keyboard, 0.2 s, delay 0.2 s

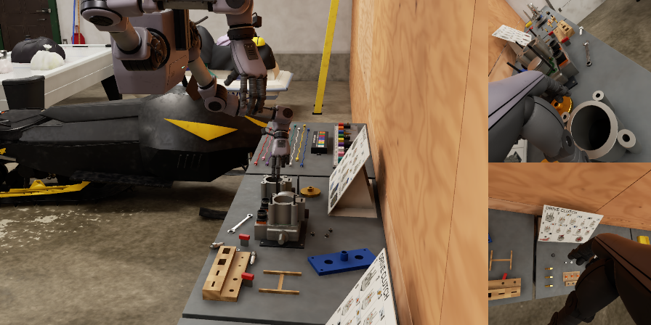R -11 301 1350, -36 89 29, 61 46 -64, 96, tips 15 -12 123, 26 105 124, 5 106 125, -16 106 122, -40 102 103. L 121 836 2243, 0 100 0, 13 0 99, 96, tips 15 12 123, 26 -106 124, 5 -106 125, -11 -41 66, -27 -38 59. Base. Camera 1753, -1 33 94, 100 2 0

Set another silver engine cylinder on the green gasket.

L> s1
